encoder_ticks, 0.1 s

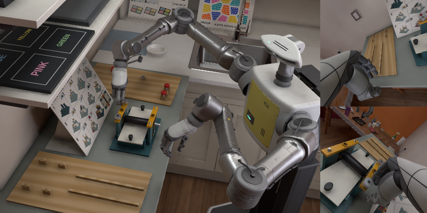R joints 91 85 -88 101 129 -54 -45, 630 -360 141, 1 -2 -100, 37 93 -1, 31, tips 15 28 135, 21 77 135, 6 74 135, -11 43 71. L joints 83 50 -63 140 62 -101 101, 530 55 181, 0 0 -100, -100 2 0, 30, tips 15 -28 134, 25 -74 135, 7 -73 135, -11 -74 131. Torso joints 727. Base. Camera 1001 1096 1235, -29 -75 -60, -95 32 6
3084,3010,1045,3193,3513,1431,1537,31,15,28,135,21,77,135,6,74,135,-11,43,71,2987,2617,1329,3643,2750,895,3199,30,15,-28,134,25,-74,135,7,-73,135,-11,-74,131,727,0,0,2048

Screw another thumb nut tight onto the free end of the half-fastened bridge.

3045,2920,1115,3039,3627,1190,1210,21,16,33,135,26,74,136,7,69,135,-11,43,71,2987,2616,1328,3639,2750,895,3197,29,15,-28,134,25,-74,135,7,-73,135,-11,-74,131,727,-1,0,2048
